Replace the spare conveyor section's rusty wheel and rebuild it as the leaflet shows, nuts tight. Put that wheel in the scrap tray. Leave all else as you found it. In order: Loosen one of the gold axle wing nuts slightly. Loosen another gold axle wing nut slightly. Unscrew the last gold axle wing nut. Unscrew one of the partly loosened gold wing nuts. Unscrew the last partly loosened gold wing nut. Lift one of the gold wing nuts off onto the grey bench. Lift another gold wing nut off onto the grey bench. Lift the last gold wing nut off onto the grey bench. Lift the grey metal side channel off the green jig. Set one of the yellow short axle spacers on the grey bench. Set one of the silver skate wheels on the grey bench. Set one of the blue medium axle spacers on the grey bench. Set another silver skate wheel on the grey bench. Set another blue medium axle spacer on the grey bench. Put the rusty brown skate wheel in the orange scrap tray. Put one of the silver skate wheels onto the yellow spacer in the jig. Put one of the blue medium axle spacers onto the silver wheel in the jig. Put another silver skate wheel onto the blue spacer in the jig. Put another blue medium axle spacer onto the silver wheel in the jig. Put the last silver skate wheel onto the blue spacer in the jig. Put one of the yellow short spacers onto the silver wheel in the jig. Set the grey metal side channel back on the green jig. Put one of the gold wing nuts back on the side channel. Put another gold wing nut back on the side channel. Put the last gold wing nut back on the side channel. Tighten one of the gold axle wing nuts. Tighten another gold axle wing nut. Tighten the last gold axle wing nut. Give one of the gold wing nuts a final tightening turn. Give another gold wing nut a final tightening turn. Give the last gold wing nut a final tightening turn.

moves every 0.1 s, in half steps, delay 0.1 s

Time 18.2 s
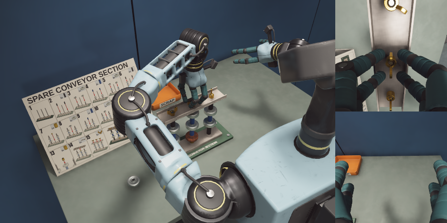C544 R566672504452544576585500553111t519434631i519566631m481566631r481434631e660672436 L512684451500600500553499415015t519516631i519484631m481484631r481516631e472637385

hold
hold
hold
L498500498
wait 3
Lt500495500i500506500m500506500r500494500
hold
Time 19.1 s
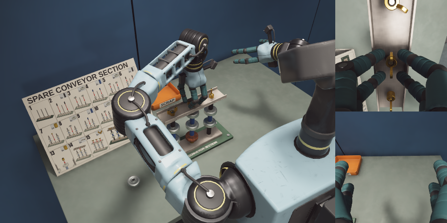C544 R567672504452544576585500553111t519434631i519566631m481566631r481434631e660672436 L511684451500600500553500415015t519516631i519484631m481484631r481516631e472637385

Lt500495500i500506500
Lt500494500i500506500m500506500r500494500
Lt500495500i500506500m500506500r500494500
Lt500494500i500506500m500506500r500494500
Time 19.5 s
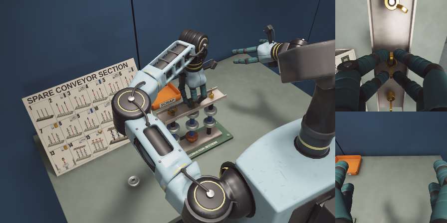C544 R567672504452544576585500553111t519434631i519566631m481566631r481434631e660672436 L511684451500600500553500415003t519510631i519490631m481490631r481510631e472637385

L498500498502484500500t500494497i500509496m500509496r500491496
L498500498502456500500t500485491i500524485m500523486r500477486
L498502498500430500500t500476484i500535473m500535473r500466474
L498500498500418500500t500473482i500534472m500535472r500466473
